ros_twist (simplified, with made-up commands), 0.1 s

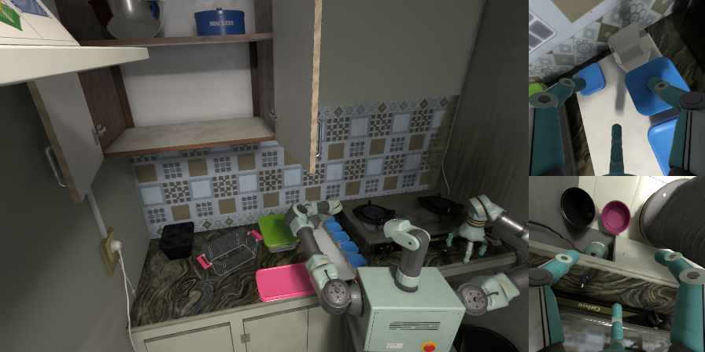R 327 -401 1013, 0 0 -100, 0 100 0, 118, tips 0 -67 147, 58 34 146, -58 34 146. L 713 173 936, 63 18 -75, 30 -95 2, 99, tips 0 58 147, 50 -28 147, -50 -29 147. Base. Camera -636 398 1864, 90 6 -43, 4 -100 -4

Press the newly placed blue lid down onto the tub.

right_twist: {linear: {x: -0.004, y: 0.000, z: 0.001}, angular: {x: 0.00, y: 0.00, z: 0.00}}
right_gripper: {position: 0.118}
right_thumb: {thumb_x: 0.000, thumb_y: 0.000, thumb_z: 0.000}
right_index: {index_x: 0.000, index_y: 0.000, index_z: 0.000}
right_middle: {middle_x: 0.000, middle_y: 0.000, middle_z: 0.000}
left_twist: {linear: {x: -0.004, y: 0.000, z: 0.003}, angular: {x: 0.00, y: 0.00, z: 0.00}}
left_gripper: {position: 0.099}
left_thumb: {thumb_x: 0.000, thumb_y: 0.000, thumb_z: 0.000}
left_index: {index_x: 0.000, index_y: 0.000, index_z: 0.000}
left_middle: {middle_x: 0.000, middle_y: 0.000, middle_z: 0.000}
cmd_vel: {linear: {x: 0.000, y: 0.000}, angular: {z: 0.00}}
